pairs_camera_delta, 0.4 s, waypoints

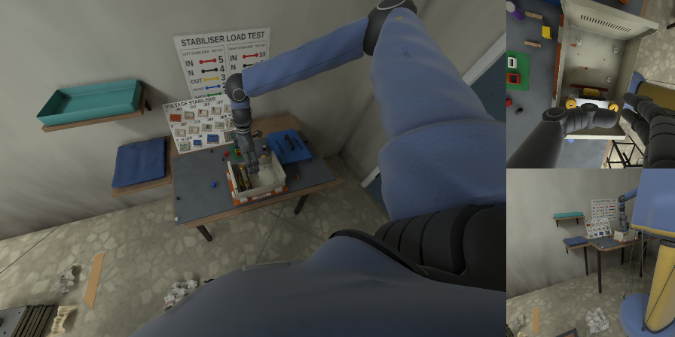R -26 -27 827, 7 71 70, 40 62 -67, 21, tips 0 22 140, 15 65 178, -15 67 178. Base. Head -17 53. Camera 1588, 0 -60 -80

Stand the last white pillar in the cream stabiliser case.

position x=-80 y=+20 z=-40 rotation rx=-0.9 ry=+0.1 rz=-0.7 grip=-1 thumb thumb_x=+0 thumb_y=+0 thumb_z=+1 index index_x=+0 index_y=+0 index_z=-1 middle middle_x=+0 middle_y=+0 middle_z=+0 | base forward=+0 left=+0 turn_left=+0.0
